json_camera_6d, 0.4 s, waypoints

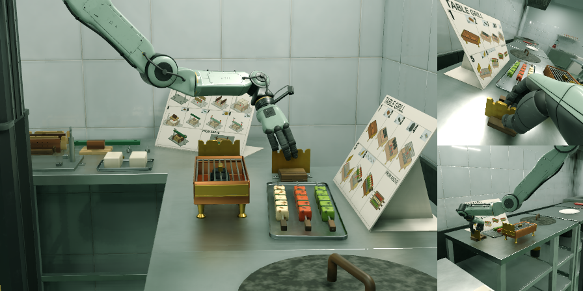R 223 24 1905, 35 92 15, 0 16 -99, 16, tips 19 38 149, 31 73 150, 8 74 150, -13 48 80. Base. Camera 529, -1 -97 -23
{"arm": {"position": [0.223, 0.024, 1.905], "rotation": [0.937, -0.344, -0.061, -0.004, 0.164, -0.986], "gripper": 0.016, "thumb": [0.019, 0.038, 0.149], "index": [0.031, 0.073, 0.150], "middle": [0.008, 0.074, 0.150], "ring": [-0.013, 0.048, 0.080]}, "base": [0.000, 0.000, 0.000]}

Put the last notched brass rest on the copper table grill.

{"arm": {"position": [0.223, 0.024, 1.906], "rotation": [0.937, -0.343, -0.060, -0.003, 0.164, -0.986], "gripper": 0.002, "thumb": [0.019, 0.045, 0.149], "index": [0.031, 0.064, 0.150], "middle": [0.008, 0.066, 0.150], "ring": [-0.013, 0.048, 0.080]}, "base": [0.000, 0.000, 0.000]}
